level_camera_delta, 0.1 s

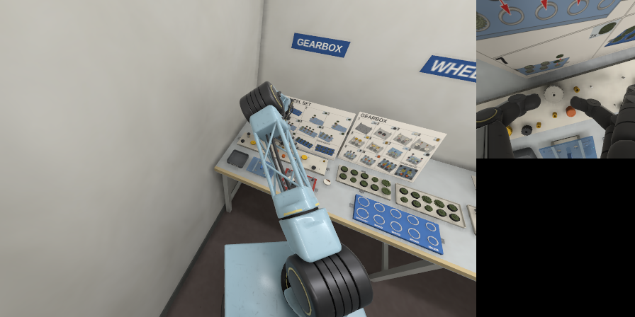R 259 895 865, 3 100 -3, 70 -4 -71, 51, tips 0 -38 161, 30 125 157, 0 36 163, -30 122 159. Base. Camera 930, 0 78 63, 100 0 0

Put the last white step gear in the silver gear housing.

R499514500500500500492t500504497i500500500m500496497r500502498 B500500500
